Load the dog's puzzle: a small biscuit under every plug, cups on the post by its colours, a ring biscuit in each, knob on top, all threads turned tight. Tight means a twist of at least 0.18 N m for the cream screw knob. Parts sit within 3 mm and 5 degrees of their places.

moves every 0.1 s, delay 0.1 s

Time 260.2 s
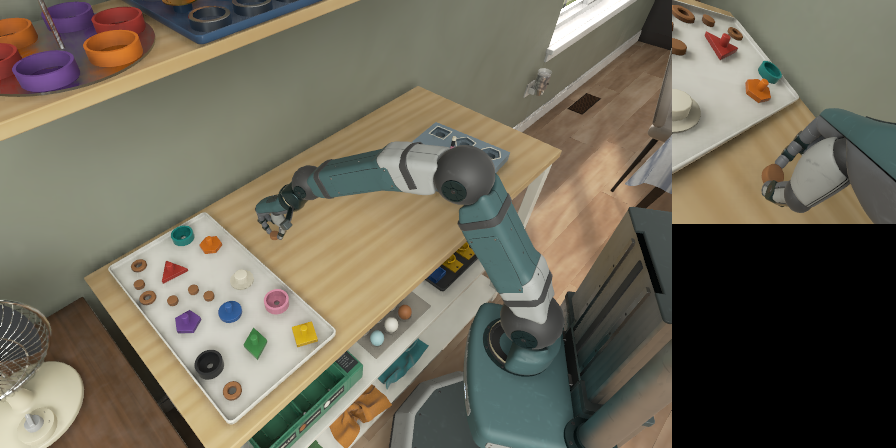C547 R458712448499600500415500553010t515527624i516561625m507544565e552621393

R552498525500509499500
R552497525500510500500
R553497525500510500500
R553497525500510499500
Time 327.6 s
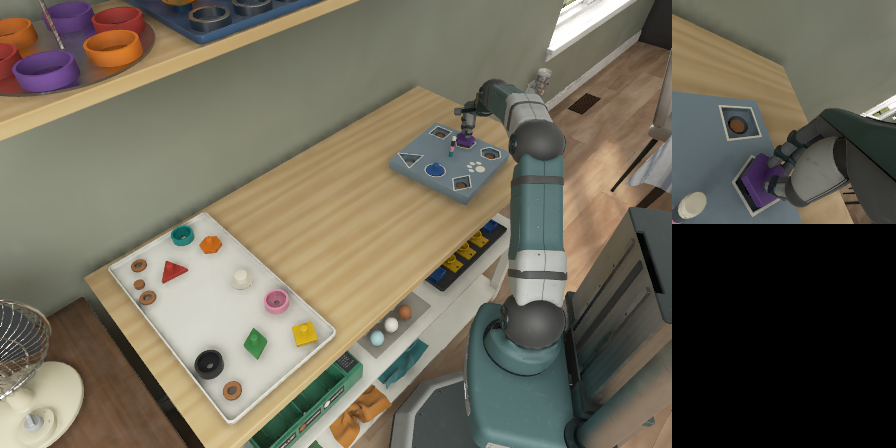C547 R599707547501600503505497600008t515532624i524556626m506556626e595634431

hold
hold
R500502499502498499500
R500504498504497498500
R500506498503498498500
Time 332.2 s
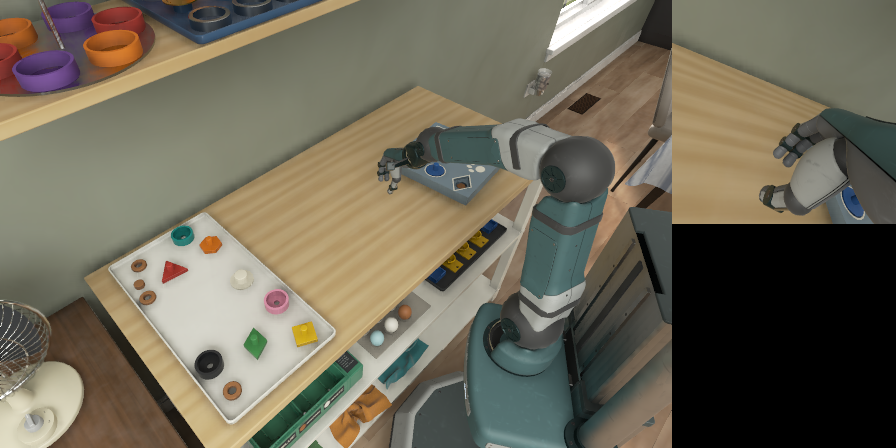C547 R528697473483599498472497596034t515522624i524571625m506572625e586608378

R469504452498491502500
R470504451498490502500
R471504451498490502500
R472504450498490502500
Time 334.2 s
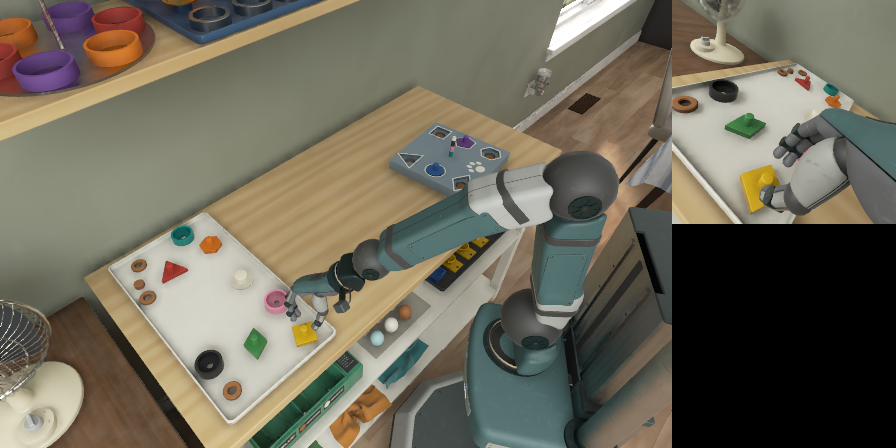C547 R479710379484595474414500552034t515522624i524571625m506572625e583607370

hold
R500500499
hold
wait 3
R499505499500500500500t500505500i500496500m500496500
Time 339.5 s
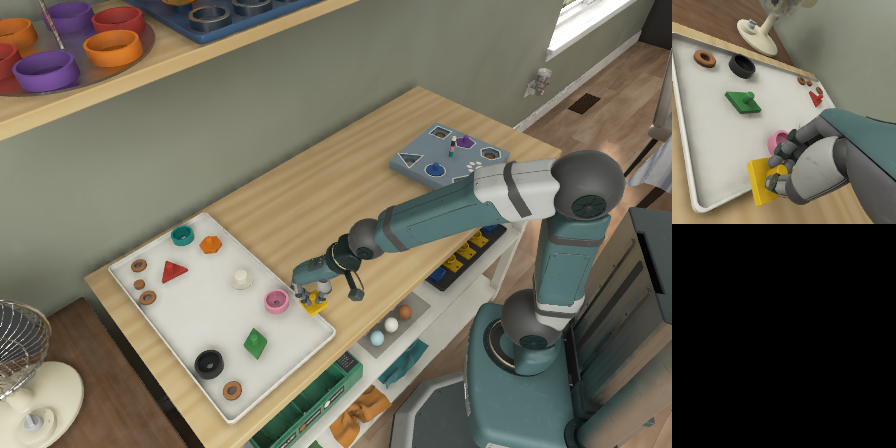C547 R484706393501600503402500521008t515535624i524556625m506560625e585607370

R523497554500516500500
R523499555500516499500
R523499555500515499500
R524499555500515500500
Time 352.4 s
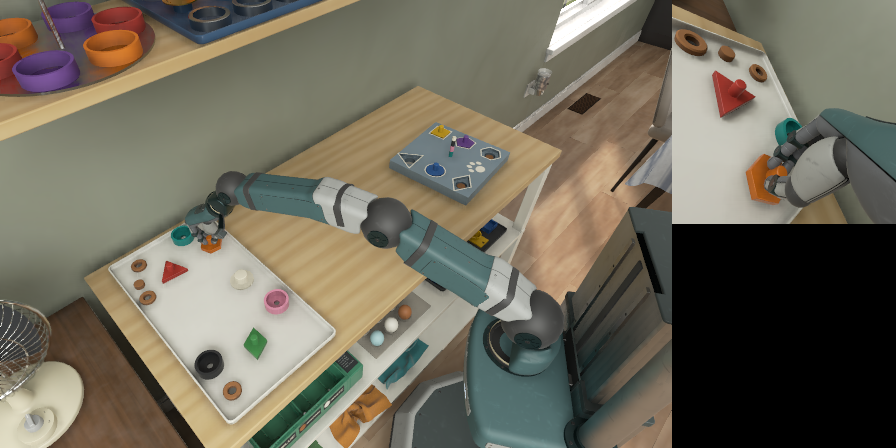C547 R412717445503599512403500525008t516534624i524554625m506558625e521656400

R500497500503496500500
R500493501497504501500
R500488501494508501500
R500486501494509501500
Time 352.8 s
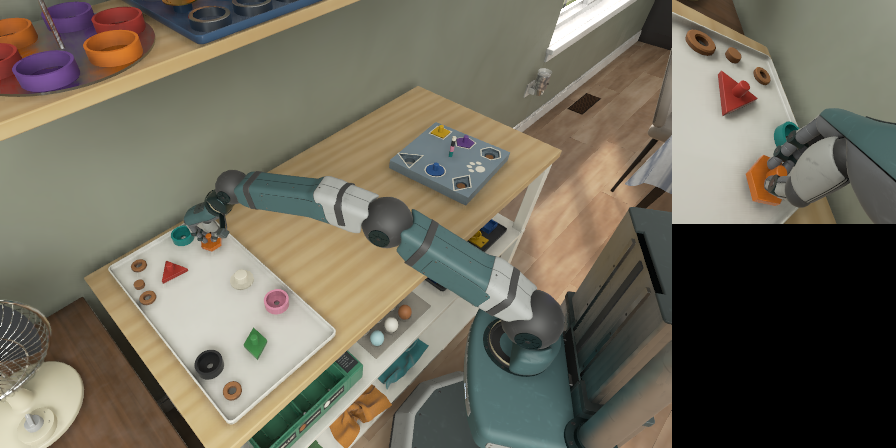C547 R412714445503599513403500523008t515534624i524554625m506558625e521656399

R501490501496506501500
Rt500506499i499497499m500495498
hold
hold
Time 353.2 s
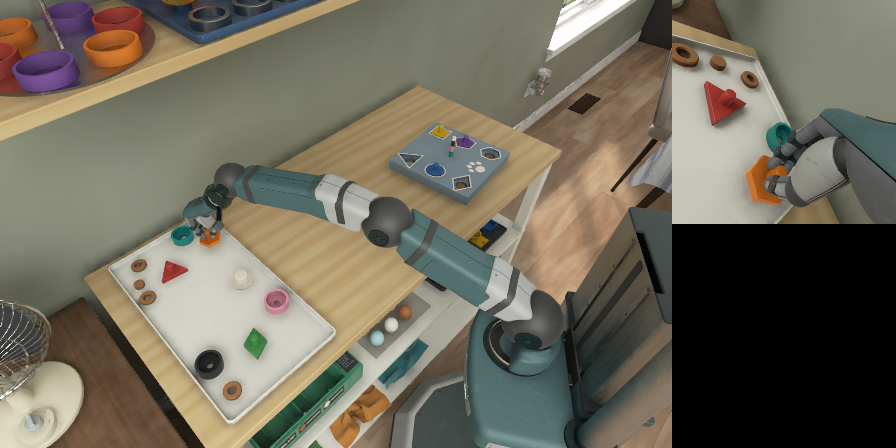C547 R413711445503600508404500530008t515533624i524554625m507558625e521656400

R503489501
R509477504500501500500
R523472510500503500500
R536473515500504500500
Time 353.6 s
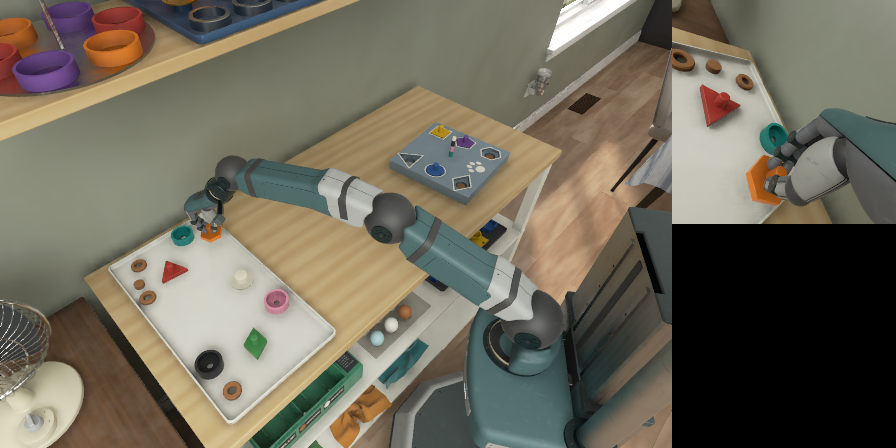C547 R415705446503600508405500531008t515533624i524554625m507558625e522653400

R544478519500506500500
R548485520500506500500
R549491522500507499500
R551493523500507499500
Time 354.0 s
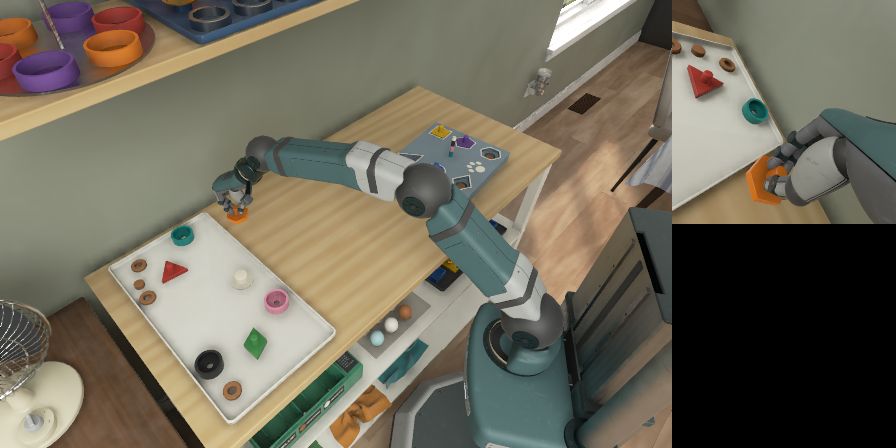C547 R434697454503600508408499539008t515533624i524554625m507558625e536635399

R551495523500508499500
R551496523499508499500
R551497523500508499500
R551497523500508499500
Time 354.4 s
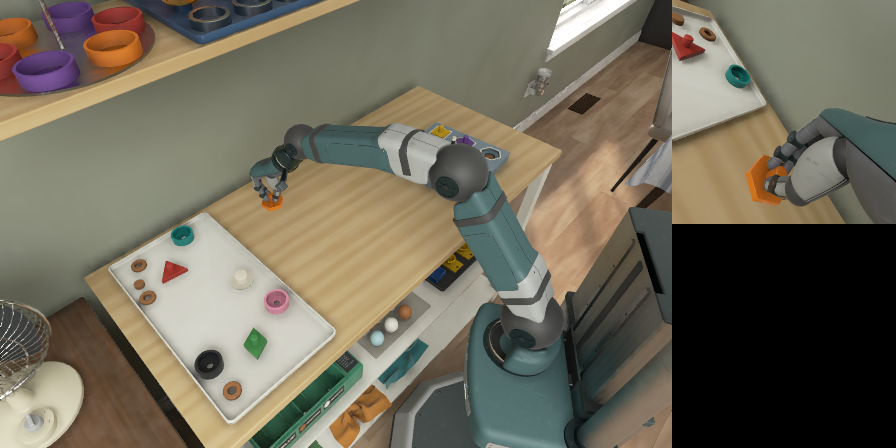C547 R456695463504600507413500549008t515533624i524554625m507558625e549624398

R551497523500509499500
R551497524500509499500
R551497524500509499500
R552497524500510500500
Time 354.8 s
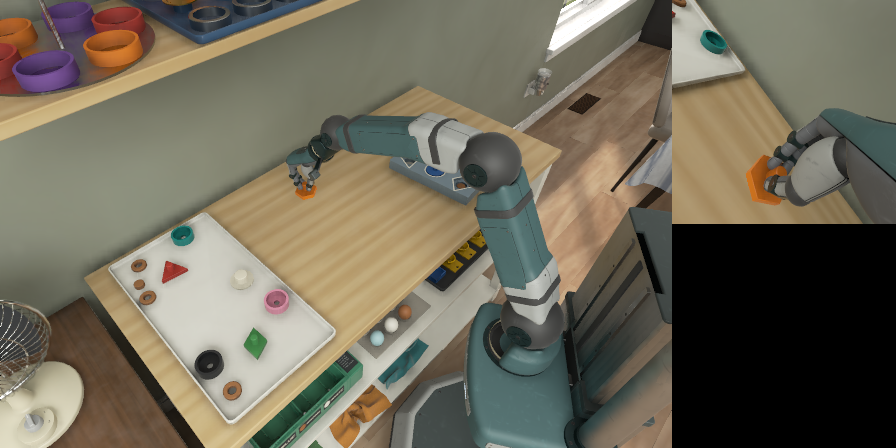C547 R477694473505600507420500560008t515533624i524554625m507558625e561618397

R552497523500510500500
R552497523500510499500t501507498i500498499m499495497
R552498524499510499500
R552498524499511499500
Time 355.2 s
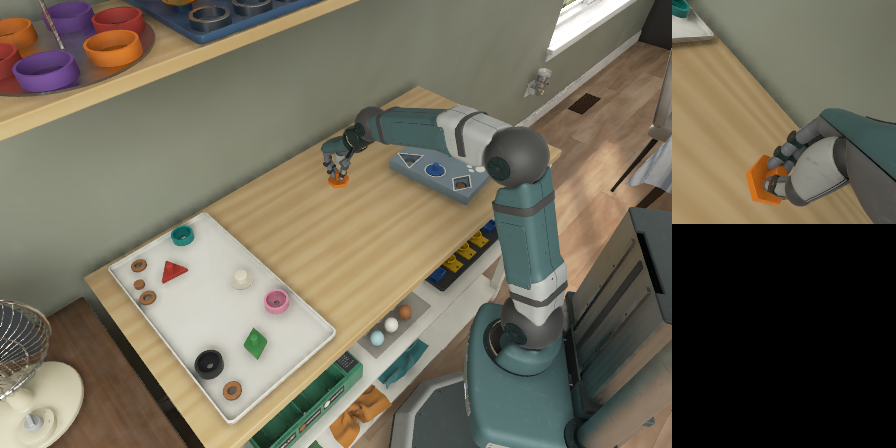C547 R499693482506600506430500571008t516533624i524554625m506558625e570614395

R552497524500511500500
R552496524500511500500
R553497524500511499500
R553498524500511499500
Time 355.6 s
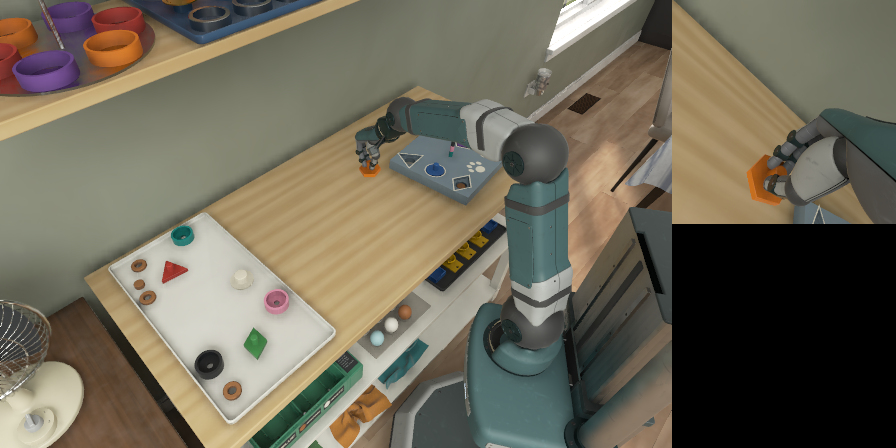C547 R521692492507600504443501582007t516533624i524554625m506557625e577612394

R553497523500511499500
R553497523500511499500
R553497524500511500500
R553498524500511500500
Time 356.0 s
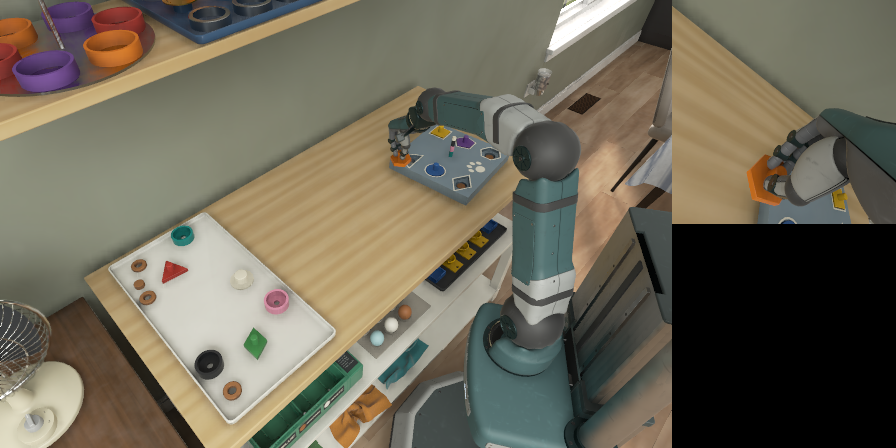C547 R542691501508600502457501590007t516533624i524554625m506557625e581612396

R553498523500511500500
R553497523500511499500t499507498m500496498
R553497523500510499500
R553497523500510499500
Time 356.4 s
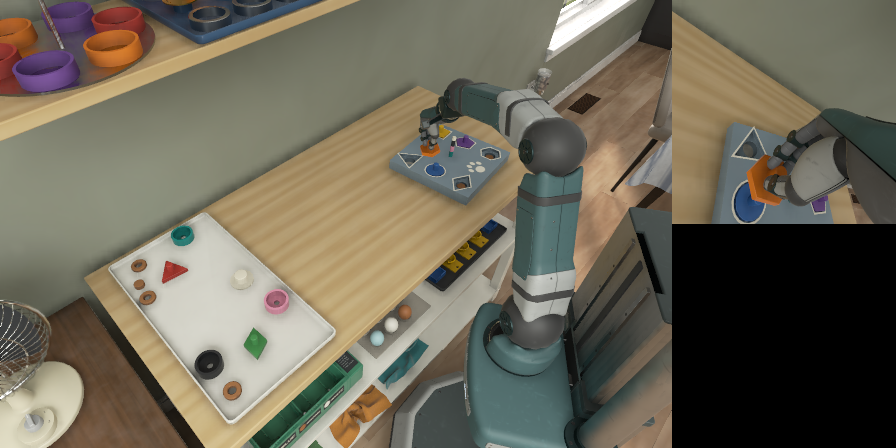C547 R564689511508600501472502596007t516533624i524554625m506558625e586613399

R553497522500510500500
R553499522501510500500
R553501522501510500500
R553504522500509500500
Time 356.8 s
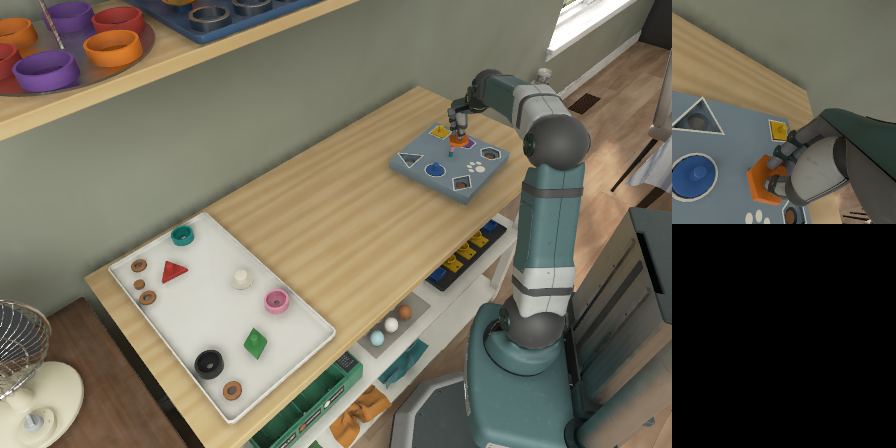C547 R586689521508600499487502599007t516534624i524554625m506558625e590616406

R552510522500509499500
R549517520500508499500
R542526517500507500500
R533533513500505500500
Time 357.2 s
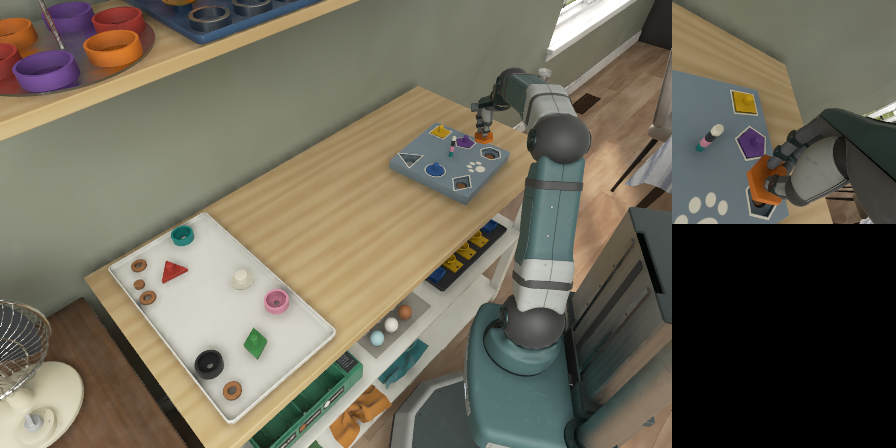C547 R607694530508600498500502600007t516534624i524554625m506558625e596621415

R520532508501503499500
R509525503
R504514500t499505498i499499500
R502505500500500500500t499504499m500496499
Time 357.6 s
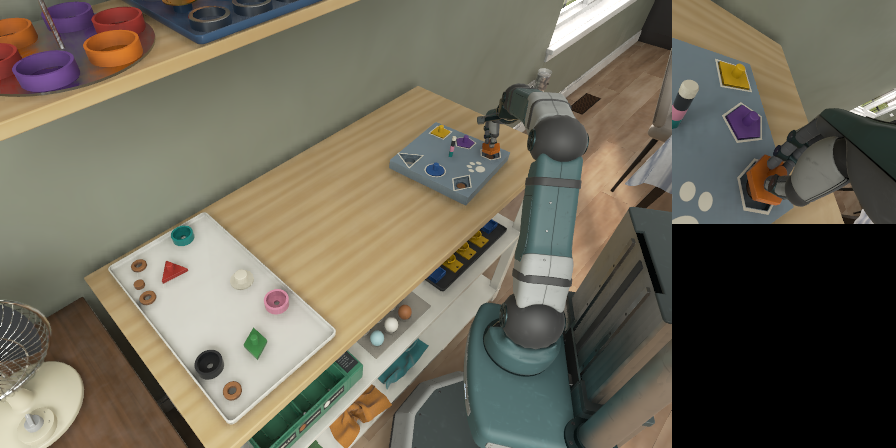C547 R614706533508600498504502600008t516534624i524554625m506558625e600626422

hold
hold
R499501498
R499503498499499500500
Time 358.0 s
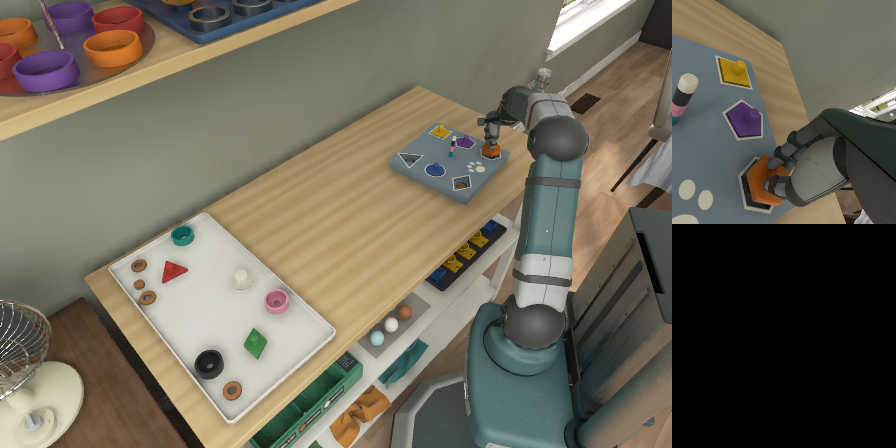C547 R614707533508600498504502600008t515533624i524554626m506558625e600626422

R499506499
R500508500499500500500
R501510499500502501500
R501511499501505503500
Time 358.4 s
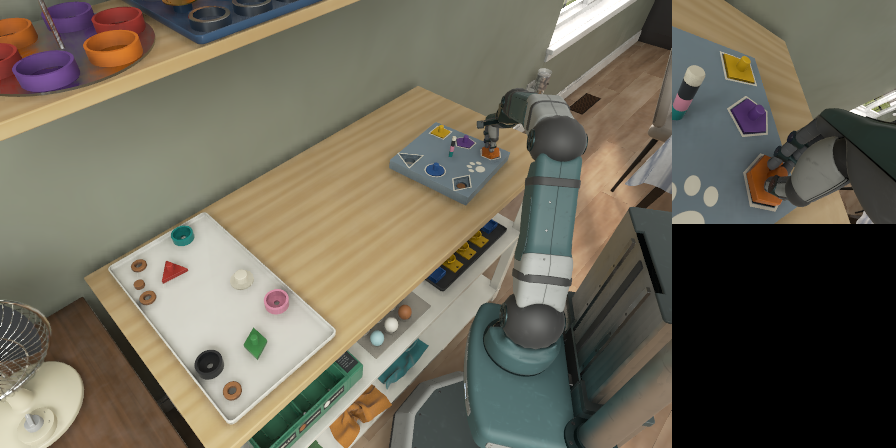C547 R614710533508600497504503600008t515533624i524554626m506558625e600627423

R501513500501509505500t500506498m500496498
R503515499500510507500t500507498m500495498
R503513500497507505500t501508498
R501514500495503503500
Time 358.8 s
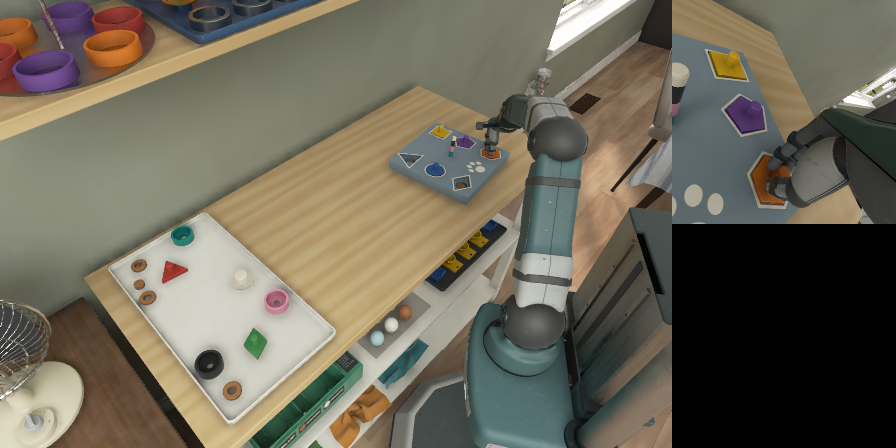C547 R615712533500600498515502599008t514533624i523553625m506558625e601628424

R500514499500501500500i500498499m500497499
R500514497506500499500
R500514497505500499500
R500514499
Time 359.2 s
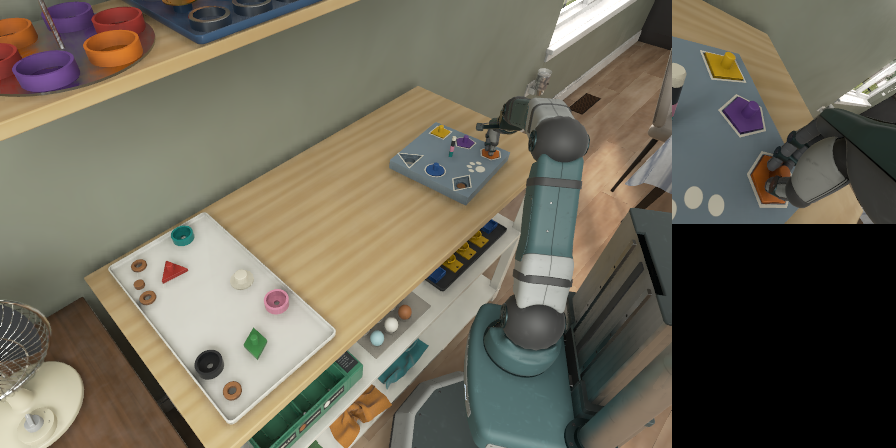C547 R615713532500600502516498599007t514533624i524553625m507559625e601627423

R500514500500500500500
hold
hold
R500508500t501505499m500497499
R500503500t500502500i500499500m500499500
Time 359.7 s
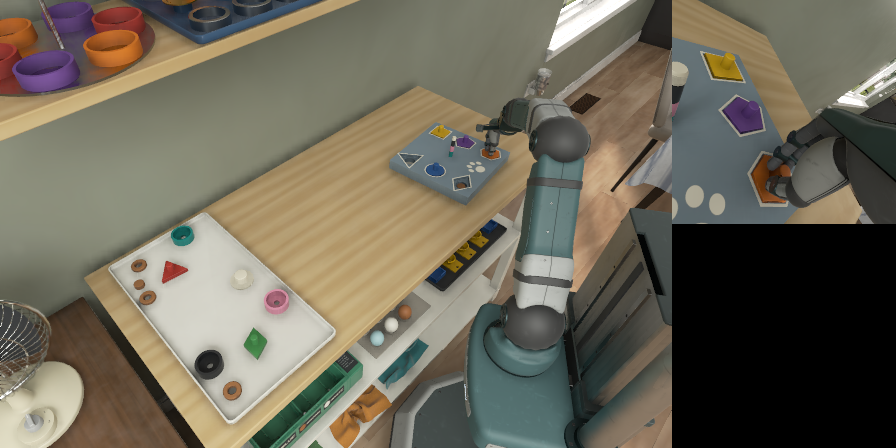C547 R615713532500600502516498599007t514534624i524553625m507559625e600627422

R500501500t500499500i500501500m500501500
R500499500t500497500i500504500m500503500
R498489499t500494500i500506500m500505500
R494477497501499500500t501486500i501517500m500513499
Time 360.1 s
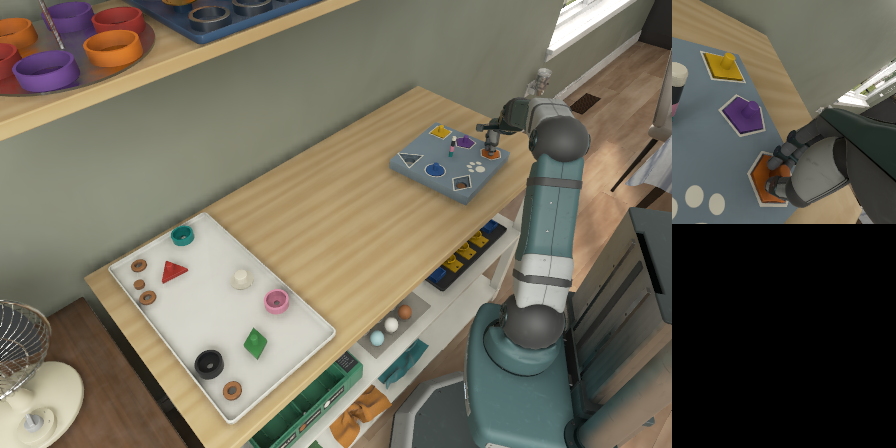C547 R615712532500600502516498599010t514532624i524554625m507561626e600626422

R482468490501498500500t501491500i500516500m500510499
R469467483500496501500m500506500
R459474477500495501500i499504500
R454483475500494501500
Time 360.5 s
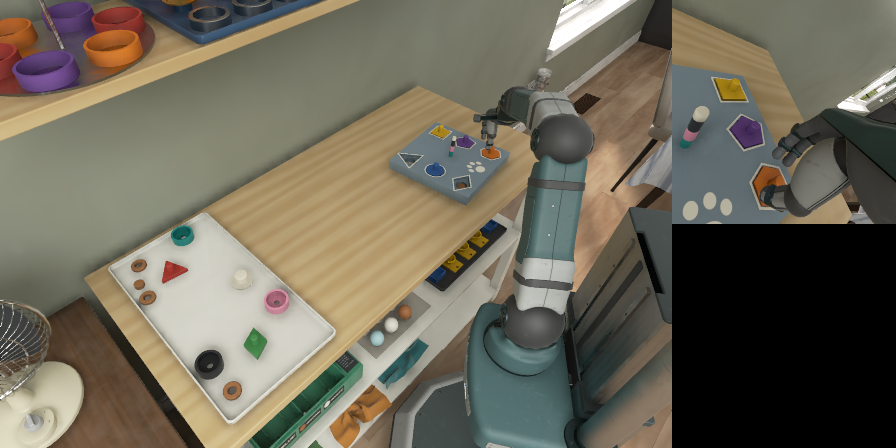C547 R608701528500600503513497599034t515522624i524570625m507572625e597621415

R451492474500493502500
R449497473499493502500
R448500473499492502500
R448502473499492502500
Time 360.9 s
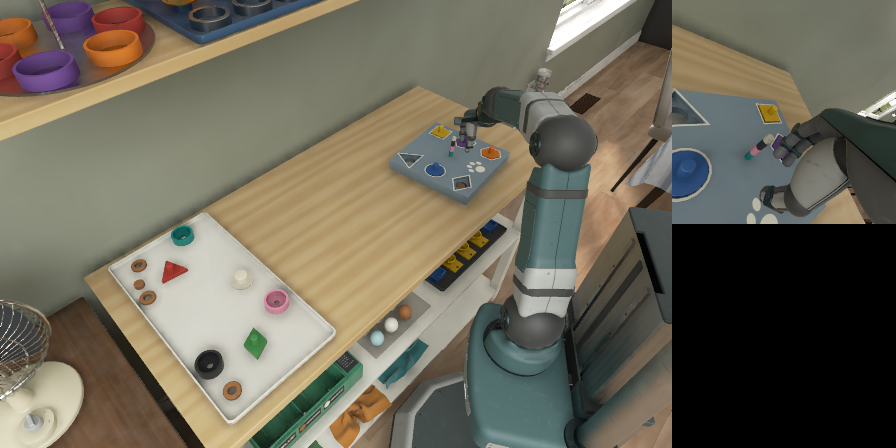C547 R588696517497600503504497600034t515522624i524571625m507571625e592614403

R448503473500492502500
R449503473500492502500
R449503472499491502500
R449503471499491502500
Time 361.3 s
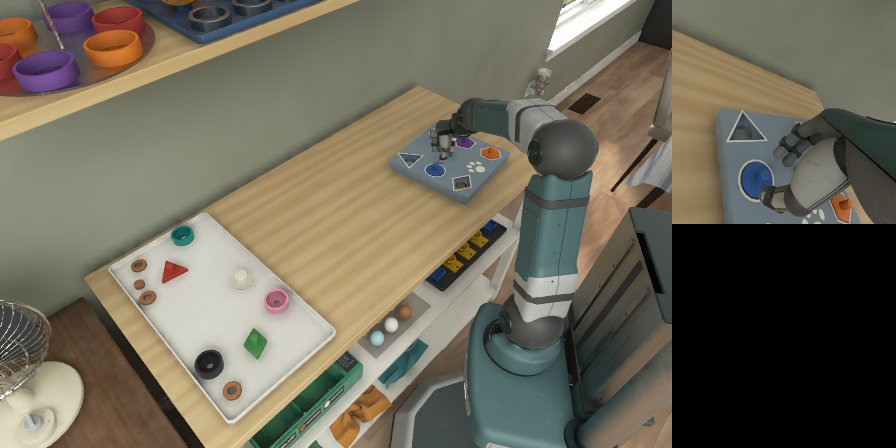C547 R566697505495600502491497600034t515522624i524571625m507571625e588611395

R450503469499491502500
R451502467499490502500
R452503466499490502500
R453503465499490502500
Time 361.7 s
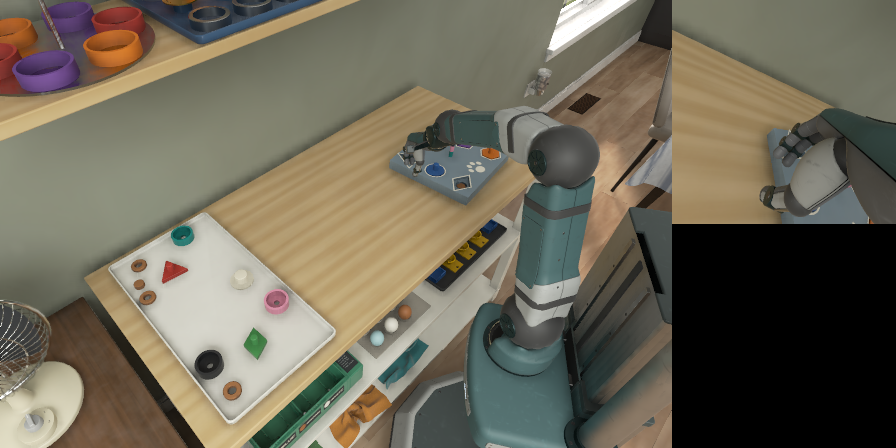C547 R546698492493600501478498597034t515522624i524571625m507571625e585609388

R454503463499490502500
R455503461499490502500
R456502460499490502500
R457502459499489502500
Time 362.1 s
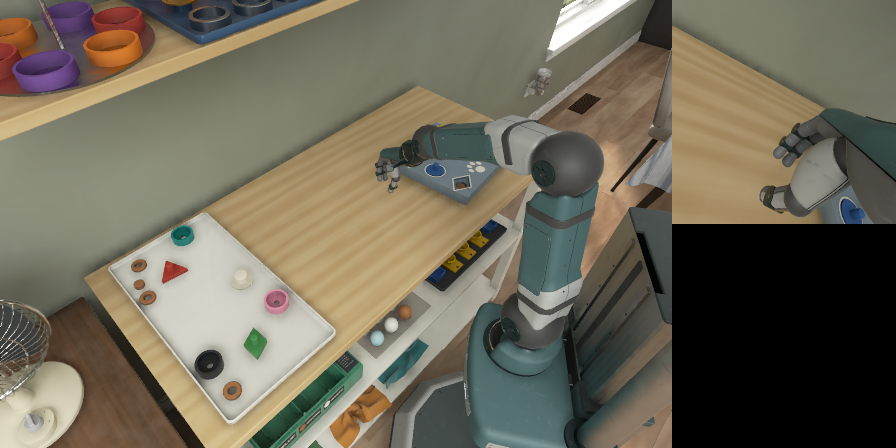C547 R527699477490600499463498593034t515522624i524571625m507571625e584608382

R458503458499489501500
R460503457499489501500
R461503455498489501500
R461502454498489502500
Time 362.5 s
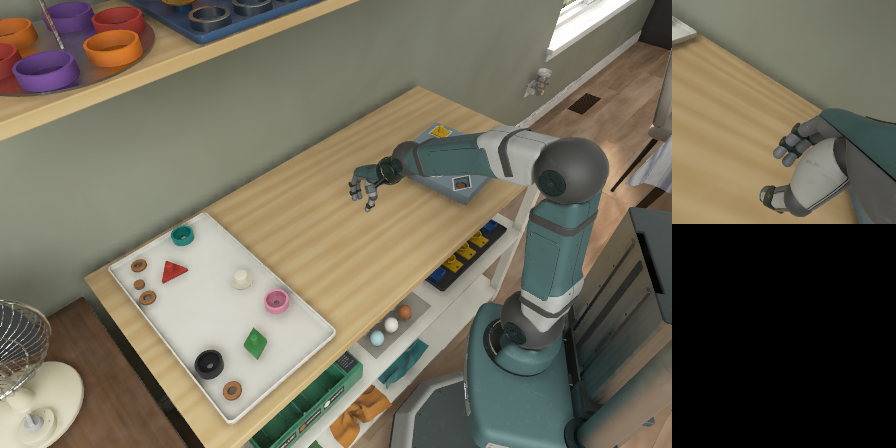C547 R511700459489599496449498586034t515522624i524571625m507571625e584608378

R463502453499489502500
R464503452499488501500
R465503452498488501500
R466503451498488501500
